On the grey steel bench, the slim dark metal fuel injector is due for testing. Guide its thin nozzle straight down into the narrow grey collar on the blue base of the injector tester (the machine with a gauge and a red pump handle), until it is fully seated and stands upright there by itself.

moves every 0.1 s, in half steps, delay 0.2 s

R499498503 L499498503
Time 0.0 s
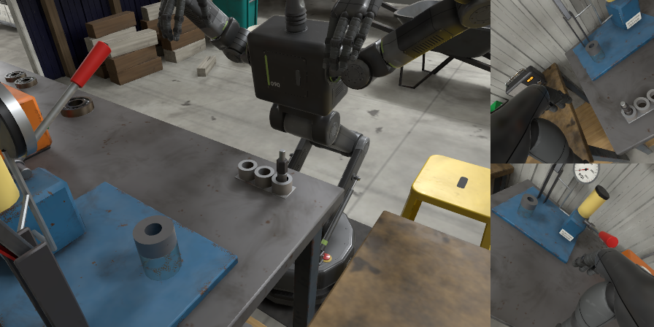C535 R465560479500600500440500420096t515488623i521606624m504606625r487607622l472604602e437542558 L544562430500600500560500580096t515512623i521394624m504394625r487393622l472396602e625549471

hold
Li501500500r500511501l500502501
Li502500500m501500500r500542494l502524507
Li502500500m502500500r502563467l506554496
Lr503551448l507561468
Ll505539455
Ll501511465
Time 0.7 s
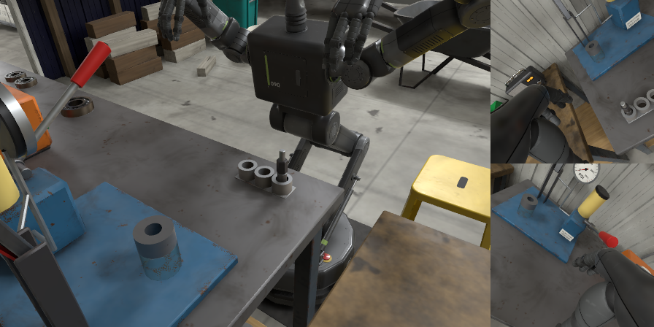C535 R465560479500600500440500420096t515488623i521606624m504606625r487607622l472604602e437542558 L544562430500600500560500580096t515512623i523395624m505394625r488449603l476437606e625549471

Ll500499484
Li501502501r500499495l500499494
L499502503501498504500t500494501i501509501m500506500l501500497
L496510499504496511500t500489501i500514501m500512500
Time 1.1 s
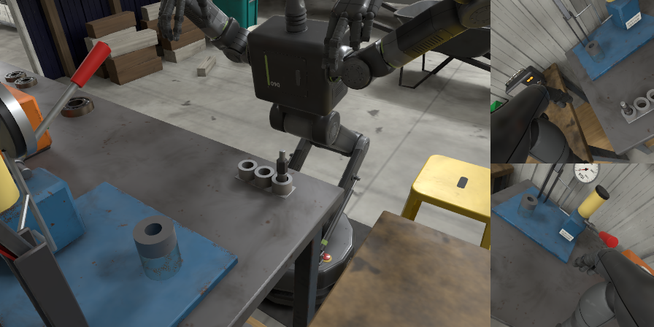C535 R465560479500600500440500420096t515488623i521606624m504606625r487607622l472604602e437542558 L544562430500600500560500580096t515512623i523394624m506394625r490460570l478461562e625549471

L492520496506494517500t500489501i500512500m500512500r500500499
L491528492509492520500t500488500i500510500m500512500
L489534493510492524500t500487500i500510500m500512500
L489536491511490526500t500489500i500505500m500510500
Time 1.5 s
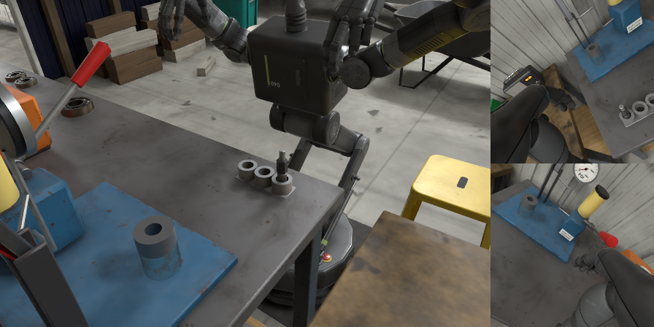C535 R465560479500600500440500420096t515488623i521606624m504606625r487607622l472604602e437542558 L542565430492600503558502581079t515501624i524409625m506406625r490460566l479461560e628553469

L489536491512490530500t500494500i500504500m500505500
L489536491512488530500t500496500l500500499
L489538491513488532500t501488499i500507499m500505499r500500497l500500498
L489540493513488534500t500497500i500502500m500502500r500500499l500500499
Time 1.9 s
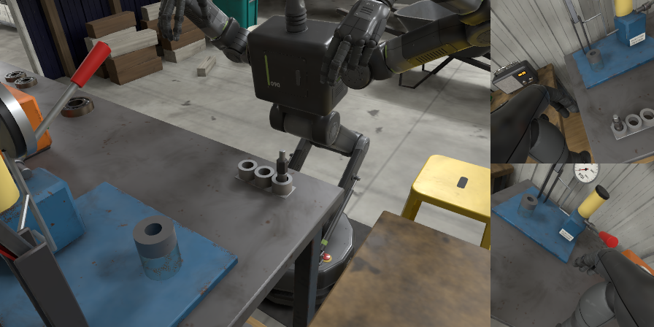C535 R465560479500600500440500420096t515488623i521606624m504606625r487607622l472604602e437542558 L540572428474596509552506585058t515489624i524417626m506416625r490460566l479461560e633563466

L489540493514488535500t500502500i500499500r500500501l500500501
L489540493514486535500m500498500l500500501
L489540491514486535500r500500501
L489540493514486535500t500502500
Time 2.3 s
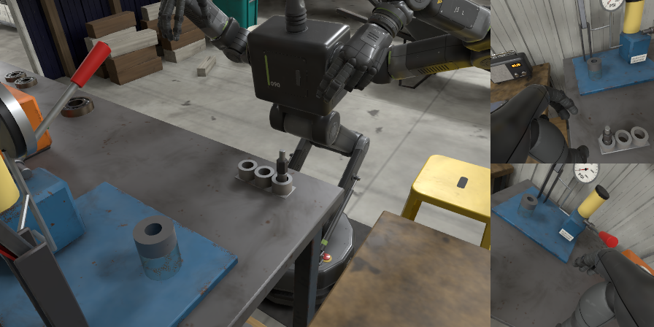C535 R465560479500600500440500420096t515488623i521606624m504606625r487607622l472604602e437542558 L537580426452587515543509590052t515486624i524419625m506419625r490460566l479461559e639578462

L489540493514486535500
L488542496514488535500
L488544496514488535500
L488542496513488534500
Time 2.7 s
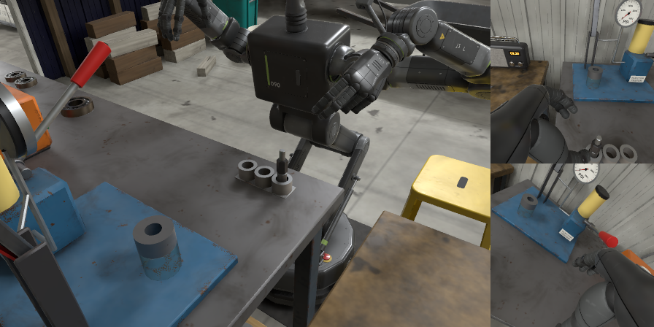C535 R465560479500600500440500420096t515488623i521606624m504606625r487607622l472604602e437542558 L535587424434573516533509594056t515488624i524418625m506418625r490460566l479461560e640593460

L487542498513488532500
L487542500512488530500
L487544500512488530500e484598522
L487542500511490528500
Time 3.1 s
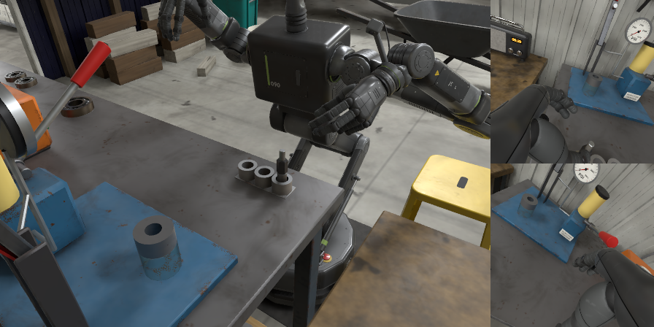C535 R465560479500600500440500420096t515488623i521606624m504606625r487607622l472604602e437542558 L531595423416552516523507597056t515489624i524418625m506417625r490460566l479461560e637622459

L488542502511490526500
L486542503510492524500
L488540502508492518500
L488536502504494513500
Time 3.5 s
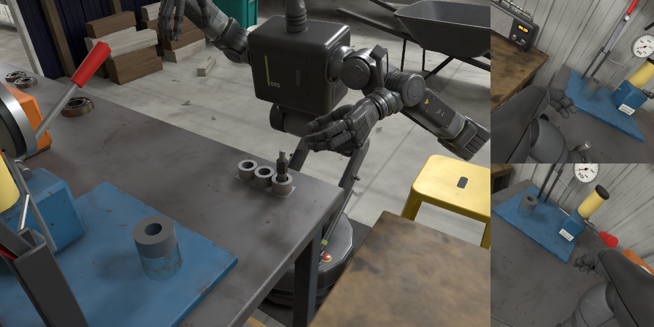C535 R465560479500600500439500420096t515488623i521606624m504606625r487607622l472604602e437542558 L529603422407535513515502599056t515489624i524418625m506417625r490460566l479461560e634639465

L491526503503496508500
L493518504
L497510503501500502500
hold
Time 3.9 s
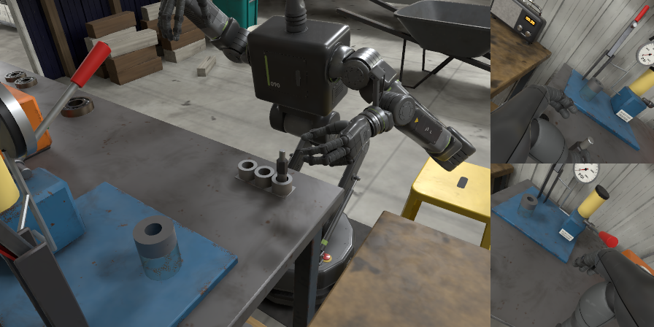C535 R465560479500600500440500420096t515488623i521606624m504606625r487607622l472604602e437542558 L527610422404526511512500599056t515489624i524418625m506417625r490460566l479461560e632647469

hold
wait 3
L497496503
hold
hold
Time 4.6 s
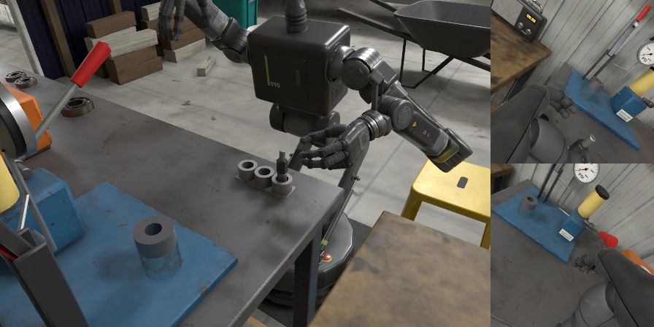C535 R465560479500600500440500420096t515488623i521606624m504606625r487607622l472604602e437542558 L527611422404526511512500599056t515489624i524418625m506417625r490460566l479461560e631647470

L499496503
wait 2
L489508506t500496500i500503500m500503500
L479520507t500491500i500509500m500509500
L466532507t500498500i500501500m501500500
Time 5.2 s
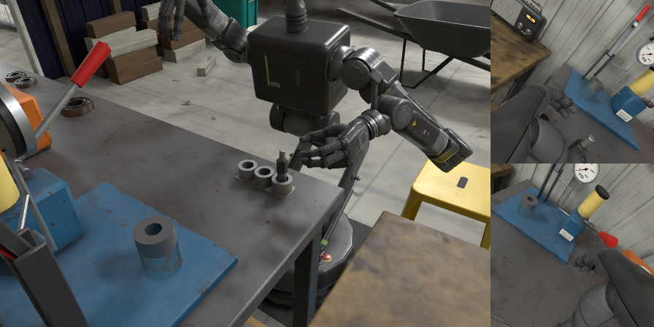C535 R465560479500600500440500420096t515488623i521606624m504606625r487607622l472604602e437542558 L526610423404526511512500599056t515489624i524418625m506418625r490460566l479461560e631647469

L462536506t500494500i500503500m500502500r500500499l500500499
L462538506t500497500i500504500m500503500r499500500l501500500
L466532507m500504500l501500500
L475524506t500497500i500505500m500504500
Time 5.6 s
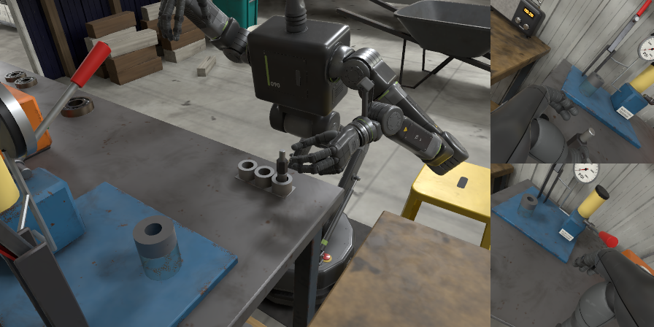C535 R465560479500600500439500420096t515488623i521606624m504606625r487607622l472604602e437542558 L520617424404526511512500599045t515482624i524423626m506421625r490460566l479461559e627651469

L480516504t500499500i500501500m500500501
L489510504t500494499i500503499m500503499r500500499l500500499
Lt500499500i500501500m500502500r501500500l500500501
Lt500498500i500502500l500499500
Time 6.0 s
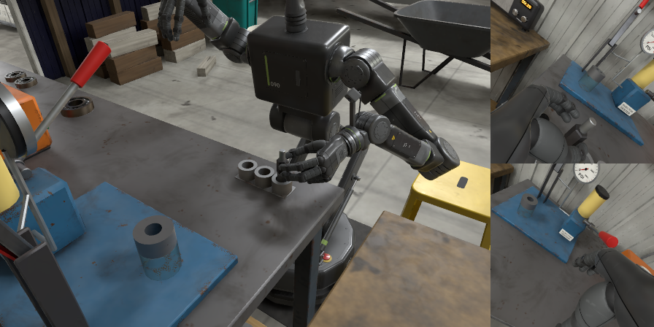C535 R465560479500600500439500420096t515488623i521606624m504606625r487607622l472604602e437542558 L515622424404526511512500599037t515479624i524428625m506425625r490460566l479461559e624655469

Lt500494499i500504500m500503500r500500498l500499498
Lt500497500i500504500m500504500r499500500l501500500
Lt500497500i500505500m500504500l500501501
Lt500503500i500504500m500504500r500500501
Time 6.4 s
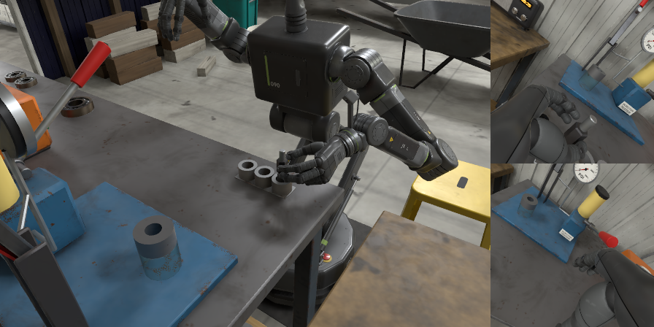C535 R465560479500600500440500420096t515488623i521606624m504606625r487607622l472604602e437542558 L515622424404526511512500599029t515474624i524432625m506429625r490460565l479460558e624655470

Lt500503500i500505500m500504500
Li500505500m500504500
Li500505500m500504500
Li500505500m500504500
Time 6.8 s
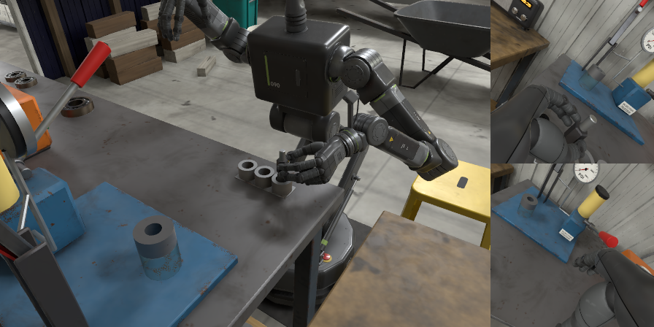C535 R465560479500600500440500420096t515488623i521606624m504606625r487607622l472604602e437542558 L515622424404526511512500599025t515476624i524437625m506434625r490460566l478461560e624655470

Li500505500m500504500
Li500501500m500504500
Lm500504500
Lm500504500
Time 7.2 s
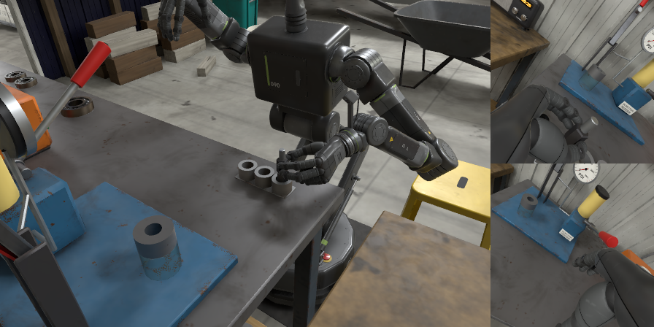C535 R465560479500600500439500420096t515488623i521606624m504606625r487607622l472604602e437542558 L515622424404526511512500599022t515478624i524442626m506439625r490460566l478461560e624655470

Lm500505500
Lt500495499i499503499m500501499
Lt500489498i499505498m500503498r500499498l501499498
Lt501484497i499507498m500505497r500500497
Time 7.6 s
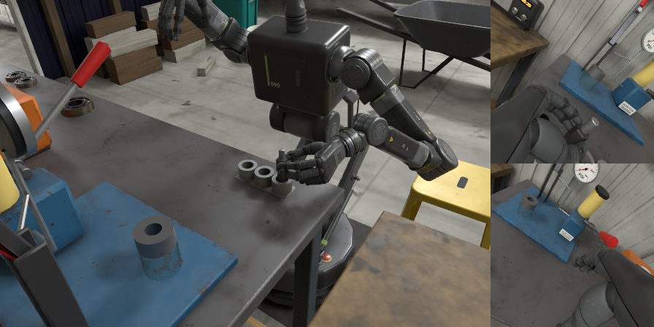C535 R465560479500600500439500420096t515488623i521606624m504606625r487607622l472604602e437542558 L515622424404526511512500599021t515478624i524442626m506442626r490460566l478461560e624655469

Li499507498l501500497
Lt501486497i499508498m499507497r500500497l501500497
Lr500500497
Lt501486497i498508497r500500497l500500498
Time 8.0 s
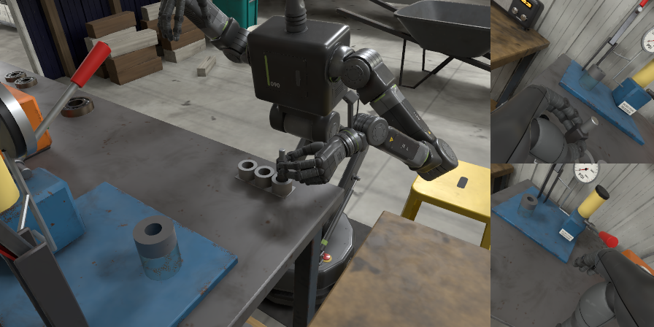C535 R465560479500600500439500420096t515488623i521606624m504606625r487607622l472604602e437542558 L515622424404526511512500599018t515475624i524442625m507442625r490460563l479461557e624655470

Lr500500497l500500498
hold
L499490503r500499497l500499498
L499476503
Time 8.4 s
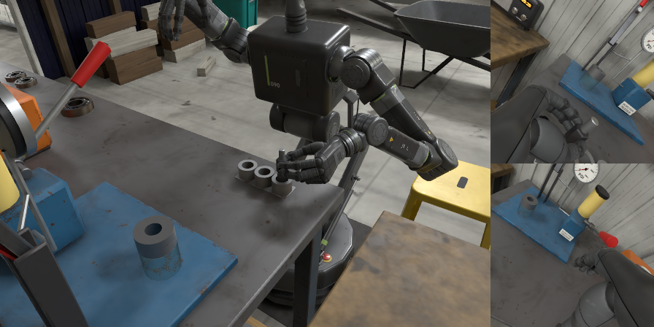C535 R465560479500600500439500420096t515488623i521606624m504606625r487607622l472604602e437542558 L515622424404526511512500599018t515475624i523443625m506442625r490460560l479461554e624655470

L499454503
L501432502m500506497r500499499l500499498
L497410499
L492394496
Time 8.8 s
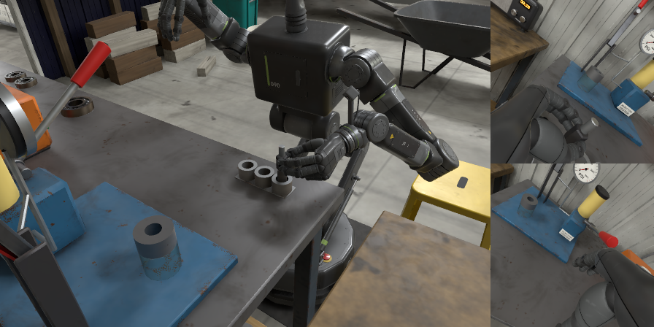C535 R465560479500600500439500420096t515488623i521606624m504606625r487607622l472604602e437542558 L515617424404526511512500599018t514475624i523443625m506442625r490459557l479460553e623652465

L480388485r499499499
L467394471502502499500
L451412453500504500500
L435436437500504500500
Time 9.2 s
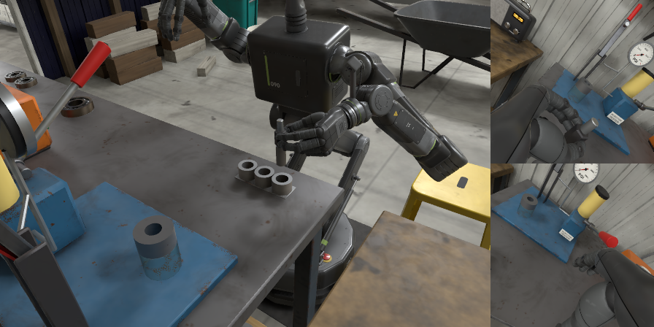C535 R465560479500600500439500420096t515488623i521606624m504606625r487607622l472604602e437542558 L513598422404526511512500599018t514475624i523443625m506442625r490458556l478459551e617638450

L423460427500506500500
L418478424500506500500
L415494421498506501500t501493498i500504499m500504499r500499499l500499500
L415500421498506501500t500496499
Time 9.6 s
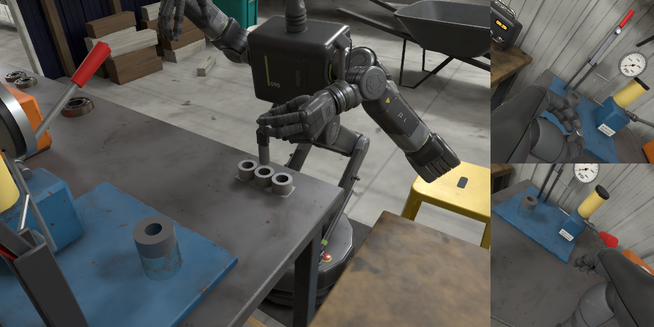C535 R465560479500600500439500420096t515488623i521606624m504606625r487607622l472604602e437542558 L500587409405526515515499599001t516464622i522450623m506447622r490458556l478459551e600632439

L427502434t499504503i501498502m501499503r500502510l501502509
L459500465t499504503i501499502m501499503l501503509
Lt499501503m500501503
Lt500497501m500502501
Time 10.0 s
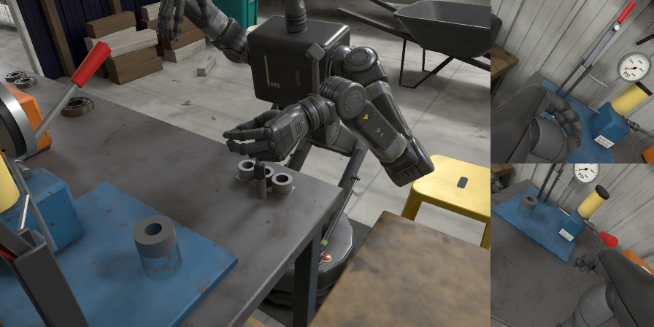C535 R464560479500600500439500420096t515488623i521606624m504606625r487607622l472604602e437542558 L486587395405527519519499598000t516463623i523449624m506448624r490459561l479460555e586631435

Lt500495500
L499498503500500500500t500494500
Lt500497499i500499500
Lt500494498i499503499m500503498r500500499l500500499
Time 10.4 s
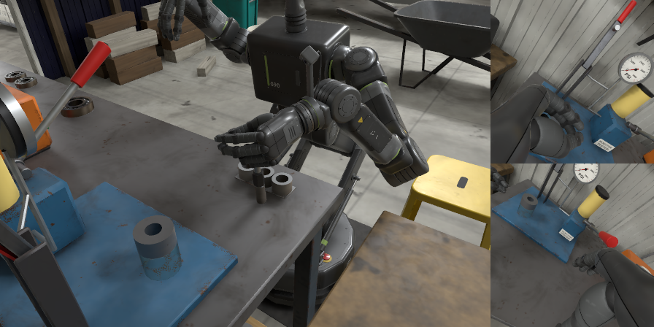C535 R465560479500600500440500420096t515488623i521606624m504606625r487607622l472604602e437542558 L485587395405526518519500598000t515461624i524450625m506450626r490460566l479461560e586631435

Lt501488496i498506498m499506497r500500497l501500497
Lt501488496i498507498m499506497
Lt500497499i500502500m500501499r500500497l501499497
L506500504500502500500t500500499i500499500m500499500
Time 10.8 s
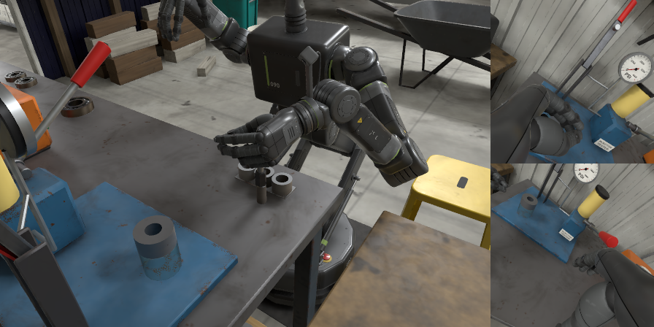C535 R465560479500600500439500420096t515488623i521606624m504606625r487607622l472604602e437542558 L485587395405526518519500598000t515458624i523450625m506451625r490460564l479461558e585631435

L515504508500508500500t500511501i502488502m501487502r500500501l500500501
L528510509500512500500t500524501i501474501m501474501l500501502
L540516514500518500500t500528501i500475501m500471500r500501503l500501503
L550520517500520500500i499484499r500500502
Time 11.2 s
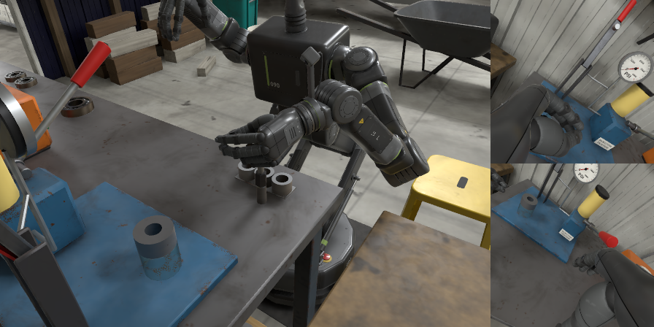C535 R465560479500600500440500420096t515488623i521606624m504606625r487607622l472604602e437542558 L487588396406526521522499598005t515464624i524444626m507444626r490460563l479461557e588632436

L552522518498522501500t500510499i499489498m499490499r500500502
L553522520498524501500l500500501
L553524520500526500500
L552526518500526500500
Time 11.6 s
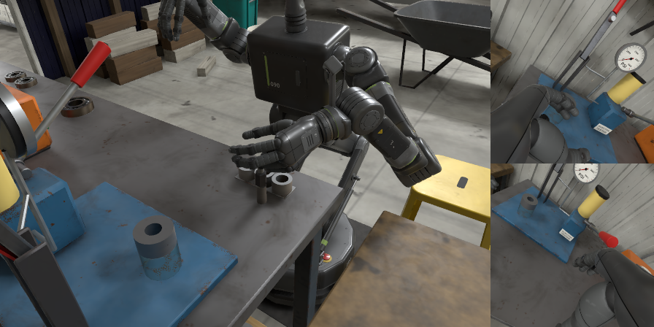C535 R465560479500600500440500420096t515488623i521606624m504606625r487607622l472604602e437542558 L496592399409526533534500594053t515488625i524421625m506418625r490460566l479461559e598634439

L548532518500526500500
L544538517500524500500
L536544520500524500500
L525546519500522500500
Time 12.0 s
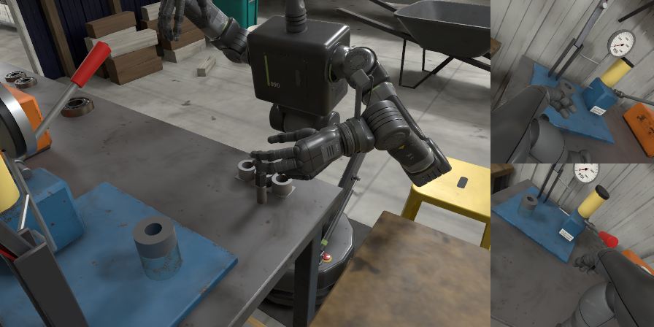C535 R465560479500600500440500420096t515488623i521606624m504606625r487607622l472604602e437542558 L507598402416526548550500587056t515489624i524418625m506417625r490460566l478461560e604638443

L514548516500520500500
L504542513500514500500
L499532509500508500500
L498518507500504500500
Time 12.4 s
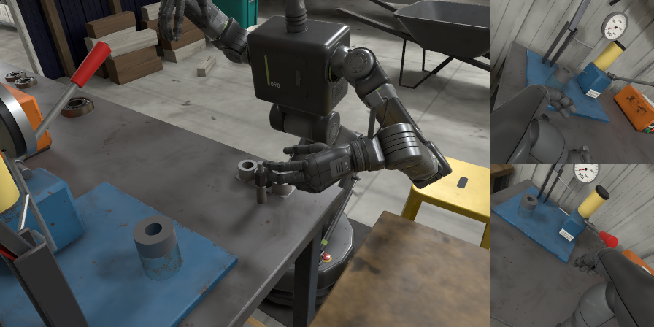C535 R465560479500600500440500420096t515488623i521606624m504606625r487607622l472604602e437542558 L511608406423526559561500579056t515489624i524418625m506417625r490460566l478461560e605642446

hold
L499500503
hold
hold
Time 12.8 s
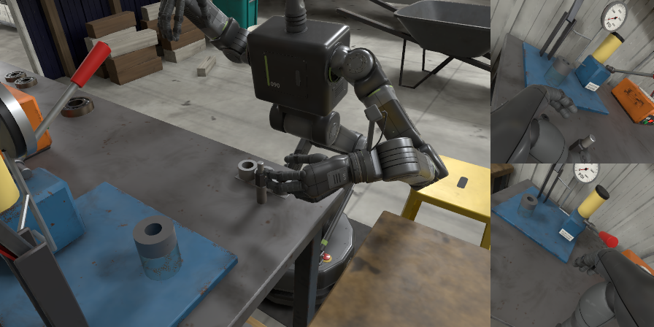C535 R465560479500600500439500420096t515488623i521606624m504606625r487607622l472604602e437542558 L511611406425526561563500578056t515489624i524418625m506417625r490460566l478461560e605644446

L491508509t500496500i500502500m500502500
L482520516498502501500t500494500i500508500m500508500
L472534524497504499500t500494500i500511500m500511500
L468538525t500496500i500505500m500505500
L469538527500502500500t500496500i500504500m500504500
